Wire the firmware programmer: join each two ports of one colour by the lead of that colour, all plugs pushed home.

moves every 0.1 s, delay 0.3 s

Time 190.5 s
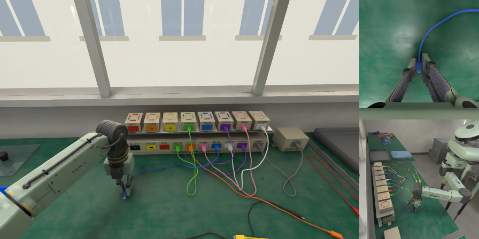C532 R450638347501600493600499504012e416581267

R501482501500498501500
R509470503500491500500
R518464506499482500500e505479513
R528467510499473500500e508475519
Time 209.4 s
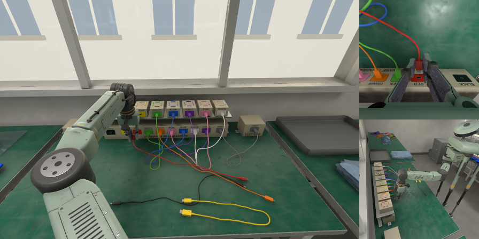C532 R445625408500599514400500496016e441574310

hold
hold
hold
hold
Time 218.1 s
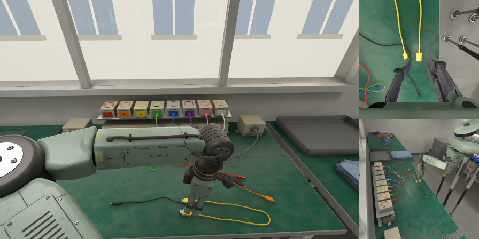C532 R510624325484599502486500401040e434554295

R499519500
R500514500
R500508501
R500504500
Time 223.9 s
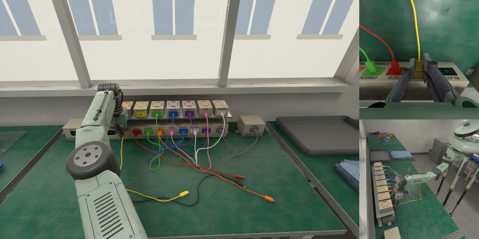C532 R430626415500599516400500497016e450577318

R500500508
R500500509
R500500508
hold
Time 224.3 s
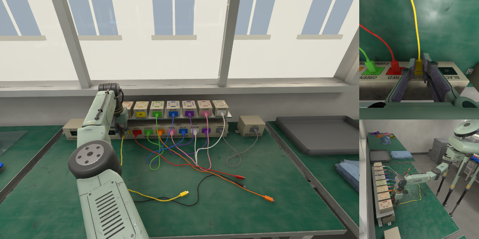C532 R430626416499599516400500497016e451577319

hold
R500501504
R500501500
R500500499
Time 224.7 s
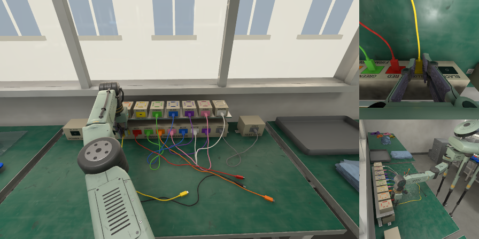C532 R430626417499599515400500497016e455576321

hold
hold
R501500500500500499510
hold
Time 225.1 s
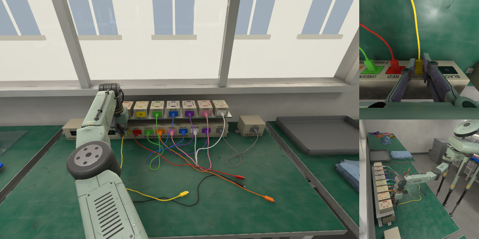C532 R430626416499598517400499497016e451577318

hold
hold
hold
hold
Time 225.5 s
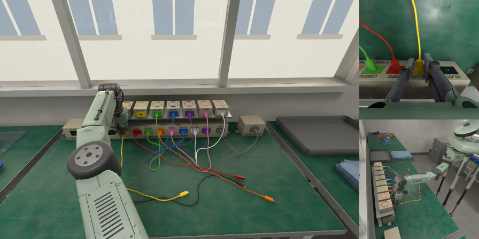C532 R430626416500599517400500497026e451577318

R500492496
R502483491500500500514
R510473483500502500500e477486478
R519466475500505500500
R527463468499509500500
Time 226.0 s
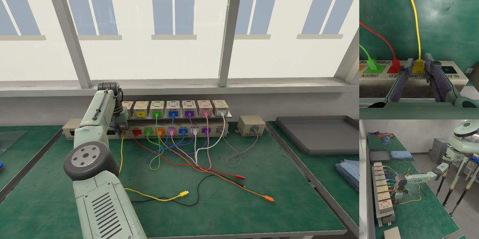C532 R430624415500599517400500497026e450576317

R532464466498513500500
R535470464498517500500e482486476
R538474461498521499500e483488475
R540485458497523499500e485495478
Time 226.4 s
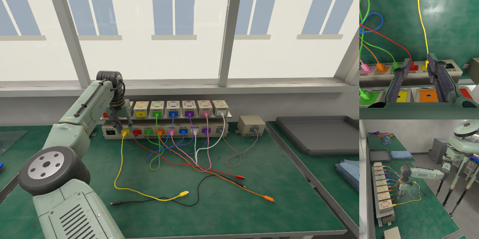C532 R441608402501599517400499509040e436569304

R541496458497524500500e487501482
R540508459497524500500e488508485
R540516459497525500500e489513487
R539522461497525500500e491514489
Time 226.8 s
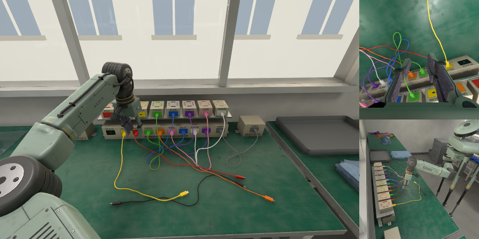C532 R456601386504599514407499536040e431566295

R540524461497525501500e492514490
R539524461497523501500e494514493
R540524461498521501500e496514496
R539523461498519500500e497513497
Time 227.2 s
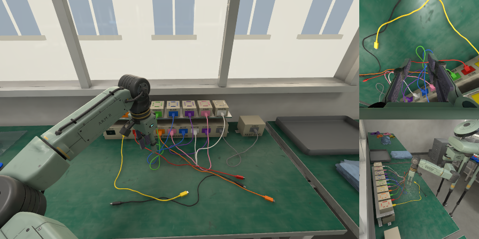C532 R475610366506599508429499571040e425571287

R537522462498516500500
R532518468498511500500
R527515475499508500500
R518510483
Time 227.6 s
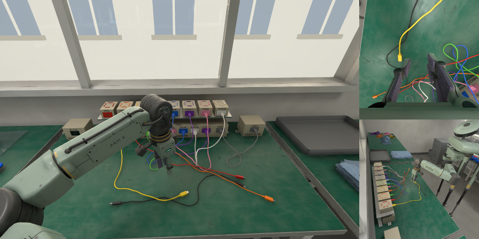C532 R491619350506600505451499587040e423576286

R510506490
R505503495
hold
hold
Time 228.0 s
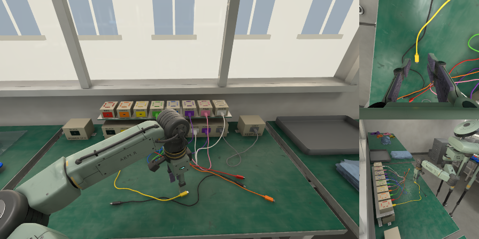C532 R500624341506600504458499591040e424579287

hold
hold
R501508500500500500483
R502517500e500504500
R502523500500499500500
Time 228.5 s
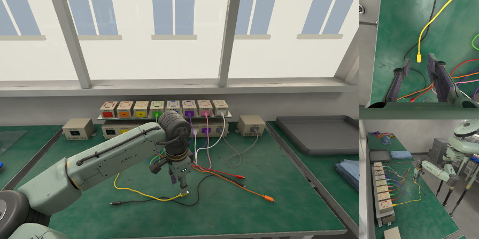C532 R500624341506600503458500591040e424579287

R501523501
R501519500500499500500
R500515500
R500508500
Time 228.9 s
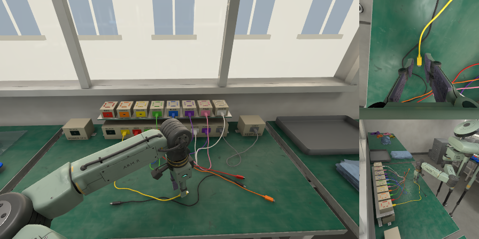C532 R501633341506600503457500590023e424583287

R500504500
hold
hold
R500501500499500500477
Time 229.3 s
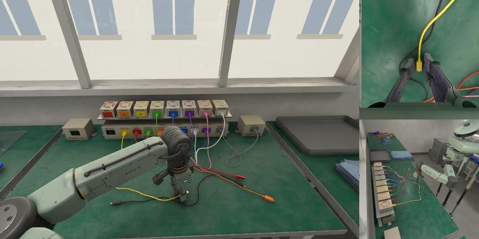C532 R501637341506600504456499590023e424585287

hold
hold
hold
hold
hold
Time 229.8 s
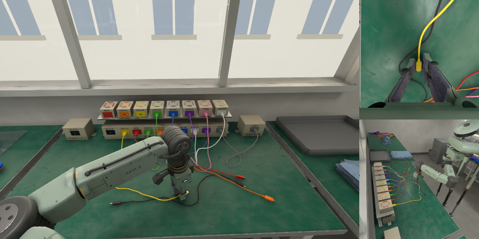C532 R501637341506600503456500590014e424585287

hold
hold
hold
hold
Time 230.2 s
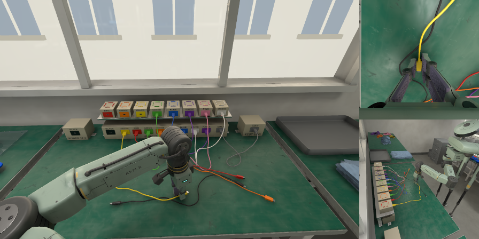C532 R501637341506600503456500590012e424585287

R500491500
R501479502500499500500
R504465511500493500500e506478510
R508456521500485500500e511472518
R511454532500477500500e518469525
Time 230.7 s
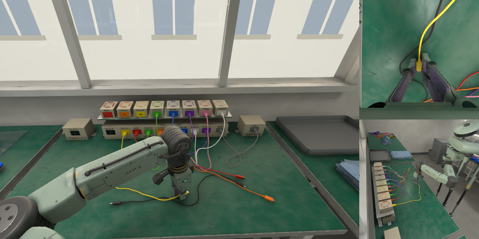C532 R501636341506600503456500590012e424585287

R513457539500472500500e523467528
R515461541501473500500e527469528
R515465538501477500500
R511475528501485500500
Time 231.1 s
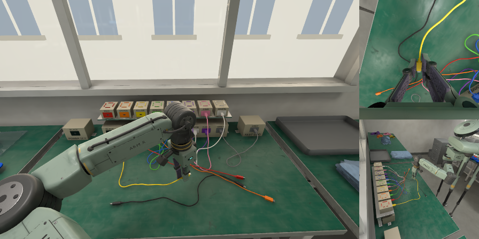C532 R504618350506600504438500579012e429574295

R506485518501493500500
R502493509501497500500
hold
hold
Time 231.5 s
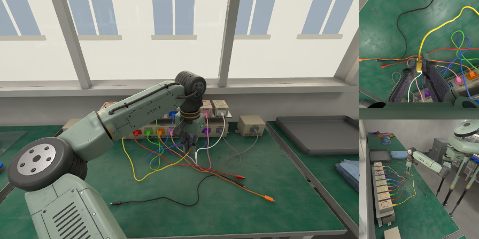C532 R510603365504600505416501554012e440563306

hold
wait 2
B500503500
B499508500
B498514500
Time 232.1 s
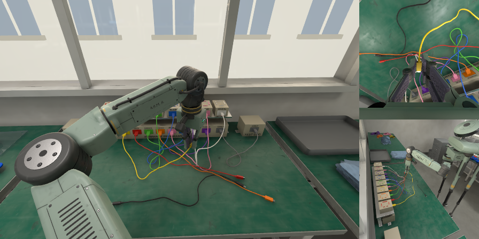C532 R511602368504600506414500552012e441562307

B498519500
B498524501
B497528501
B496532500
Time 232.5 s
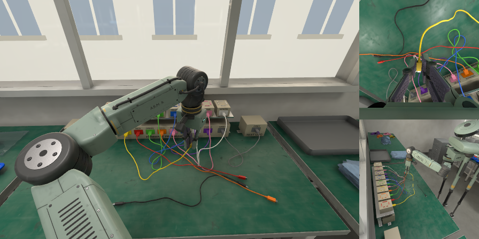C532 R511602368504600506414500552012e440562307

B496536500
B496539501
B496541501
B495542501
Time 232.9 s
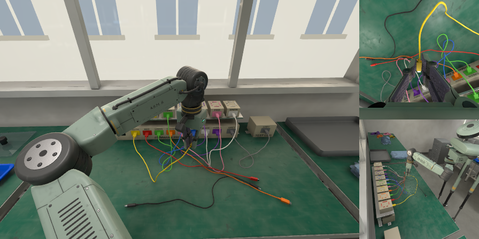C532 R511602368504600506414500552012e441562307

B495542501
B495542501
B496541500
B496538500
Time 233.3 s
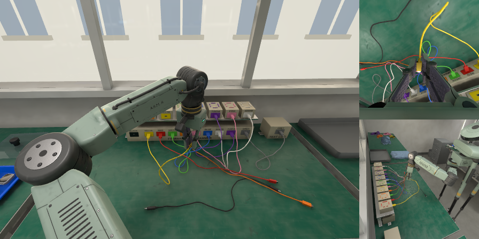C532 R511602367504600506414500552012e441562307

B496535501
B496532501
B497529500
B497525500
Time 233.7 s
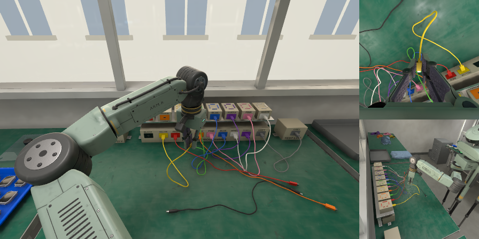C532 R511602367504600506414500552012e441562307

B498519501
B498515501
B499509500
hold
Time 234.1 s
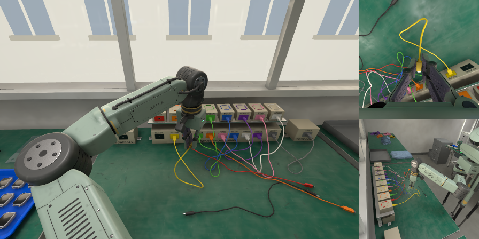C532 R511602367504600506414500552012e441562307

hold
hold
hold
hold
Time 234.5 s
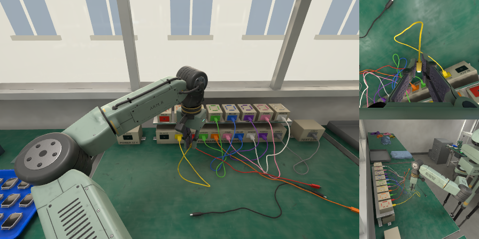C532 R511602368504600506414500552012e441562307

R504497507500497500500
R508493515500493500500
R513489526500485500500
R517487536500477500500e533484522
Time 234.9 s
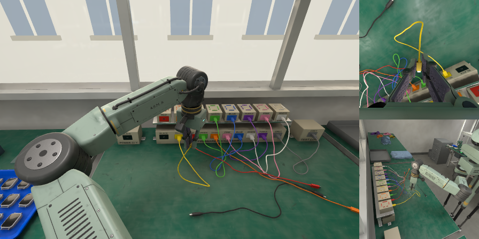C532 R511602368504600506414500552012e441562307

R519490542500471501500
R519496545501470501500
R513504543501478500500
R507510540501487500500
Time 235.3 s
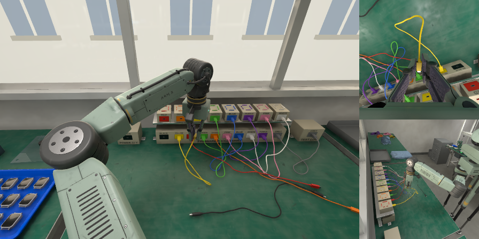C532 R516597378503600506405501532012e451558314

R502512534e524505513
R500511526
R499507518
R500505510501500500500
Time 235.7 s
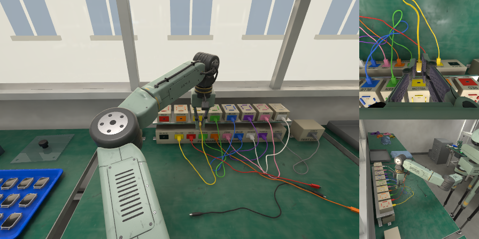C532 R522599398500600505400500498012e470558325

R500503505
hold
hold
hold
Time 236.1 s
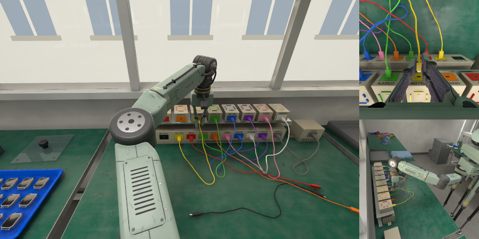C532 R522602405500600506400500498012e474560327

hold
R500500504
R500499508500499500500
R500500508
R499500506
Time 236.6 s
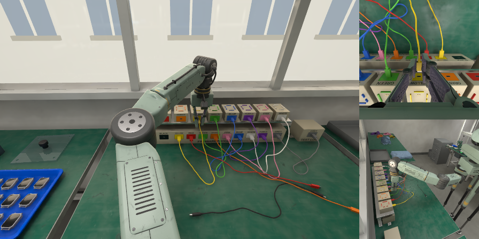C532 R522602406500600507400500498012e475560327

R500500506
R500500505
R500500506
R500500507
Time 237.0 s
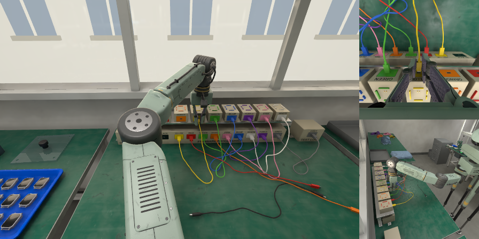C532 R522602409500600506400500497012e477560328

hold
hold
hold
R499501506
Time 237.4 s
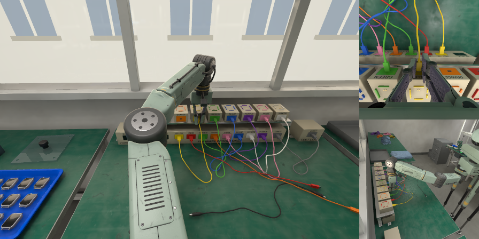C532 R522602410499600505400500497012e480561329

R499500509
hold
hold
R499501503
R499501499
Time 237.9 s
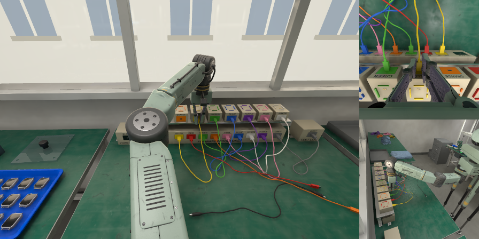C532 R522602411500600504400500497012e482561330

R499501498
hold
R499500499500500500500
hold
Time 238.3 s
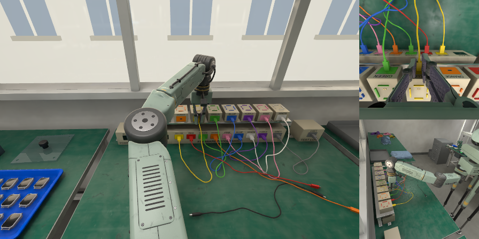C532 R522602410500600506400500497012e480561329

hold
R500500499499500500510
hold
hold
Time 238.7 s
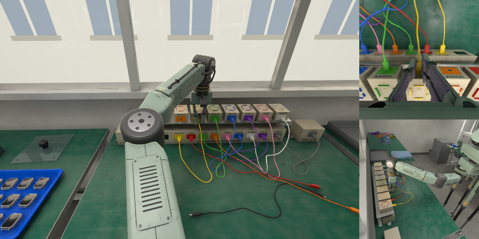C532 R522602410500600507400500498012e479561329

hold
hold
hold
hold
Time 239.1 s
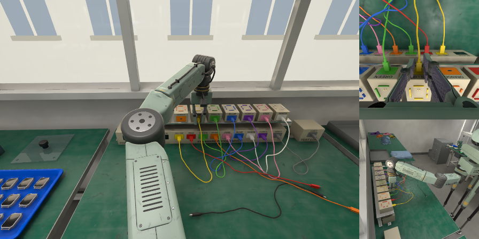C532 R522602410500600507400500498022e479561329

R500493497
R500486490500499500518e494489495
R499483475500497500500
R498485460500493500500
R498493450500485500500e460490479
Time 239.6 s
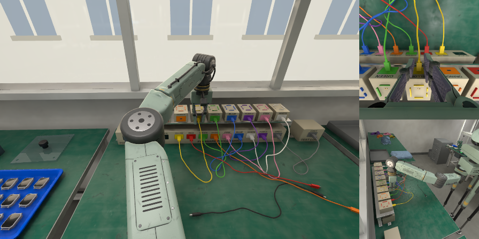C532 R522600409500600506400500498022e479560329

R498501446500478500500e461490477
R498509445499473499500e465493477
R498514447499470499500e470494478
R498520450499467500500e475495480
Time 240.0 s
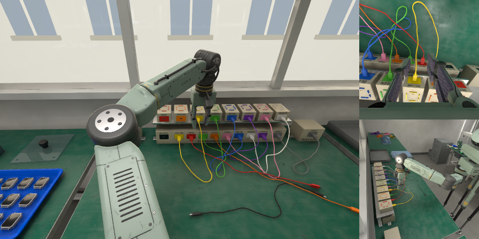C532 R521595391498600508402500481040e466555322

R499523452499465500500e479496482
R499526453499464499500
R498525454499465499500e481511488
R498524453499466500500e482512489
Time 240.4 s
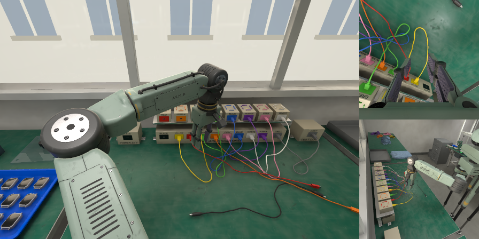C532 R520602369495600507420500440040e452552312

R498525452499467500500e484504487
R498523451499471499500e486497484
R499521453499476499500
R499519459499482500500
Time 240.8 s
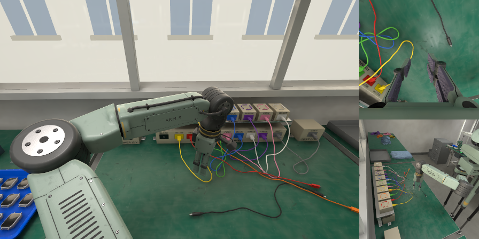C532 R519613349493600504461501408040e444554306

R499515468499489500500
R499510477499494500500
R499506486
R500502494
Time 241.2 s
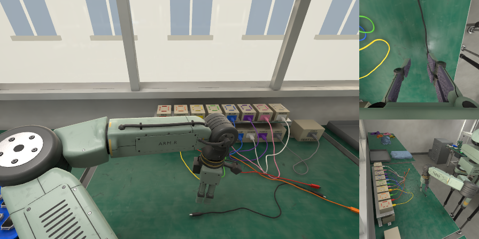C532 R519622330493600502492501400040e439553300

R500501498
R500500500
hold
hold
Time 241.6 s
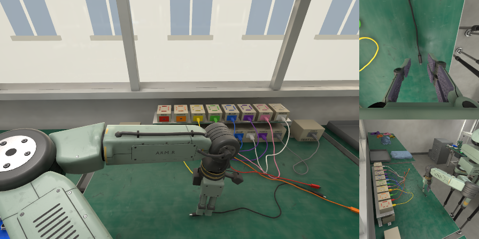C532 R518624325493600501495500400040e437553298

R498508499500500500481
R496517499
R496523499e496508500
R497524498500500499500e497508500
R498520498
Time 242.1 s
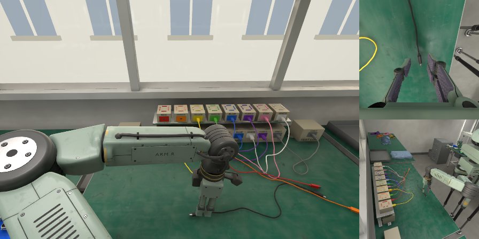C532 R517628324493600501495500400034e436555298

R499514499
R500508500
R500504501
hold
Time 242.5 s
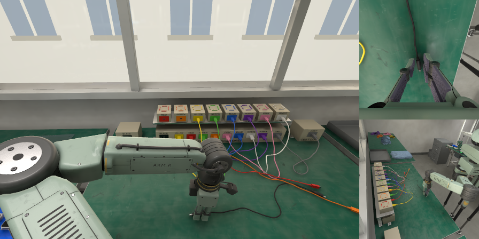C532 R517636324493600500495500400021e435558298

hold
R500501500500500500479
hold
hold
hold
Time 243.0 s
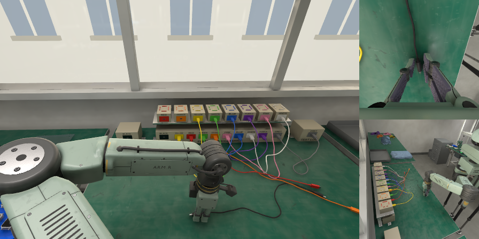C532 R517637324494600500495500400021e435559299

hold
hold
hold
hold
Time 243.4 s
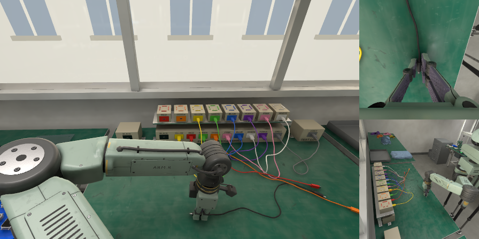C532 R517637324494600500495500400010e435559299

hold
hold
R500491500
R498481502
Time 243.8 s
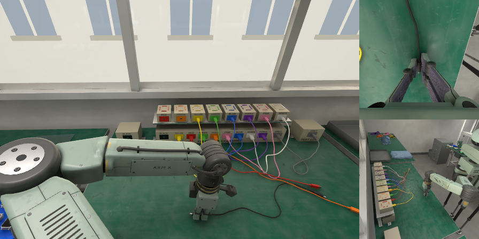C532 R517638324494600500495500400010e435559299

R488471509500505500500
R476466518500510500500
R464474527499515500500
R455486534499520501500e483508477
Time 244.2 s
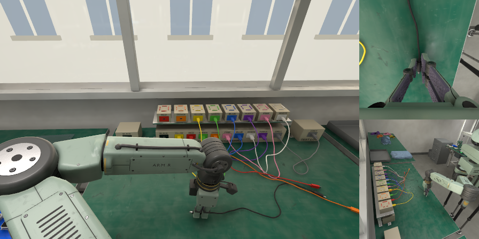C532 R516634324494600501495500400010e435557298

R452494537500524501500e485512480
R453497536501526501500e487514484
R453497535501528501500e489514487
R453498535500529501500e492513491
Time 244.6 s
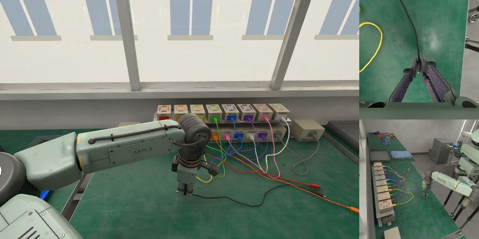C532 R499622337494600501469499405010e427559286

R454498535500530500500e495513495
R455498535501530500500e497511498
R455497535501530501500e498509500
R455498534501528501500e501509506
